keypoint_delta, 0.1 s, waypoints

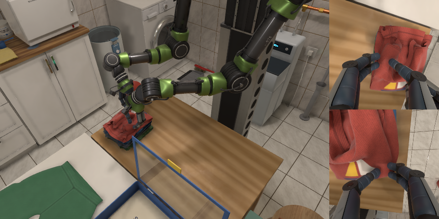R -221 822 873, 4 99 -14, -75 12 65, 15, tips 0 -17 145, 12 15 147, -12 16 146. L -186 797 736, -20 98 -8, -80 -12 58, 19, tips 0 19 146, 12 -17 146, -12 -17 147. Base. Camera 909, -4 70 71, 100 5 0

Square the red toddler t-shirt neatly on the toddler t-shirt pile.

R498499499507500500500502506t500500500i500500500m500501501 L500492499496499503503500497t500503500i500496500m500497500 B500500500
